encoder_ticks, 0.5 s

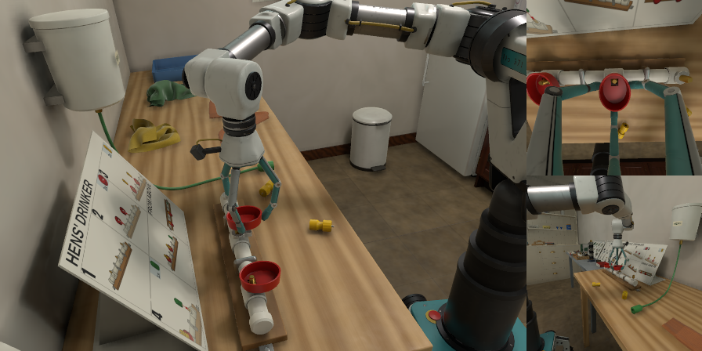R joints 107 17 -107 75 -77 80 -13, 603 19 95, 2 0 -100, -36 -93 -1, 55, tips 0 -33 199, 31 18 199, -29 17 199. Torso joints 271. Base. Camera 573 650 587, -1 -85 -53, -100 5 -6
3267,2245,836,2906,1168,2955,1897,55,0,-33,199,31,18,199,-29,17,199,271,0,0,2048

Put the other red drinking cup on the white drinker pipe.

3257,2244,832,2905,1161,2944,1898,41,0,-22,196,14,7,194,-14,8,195,271,0,0,2048
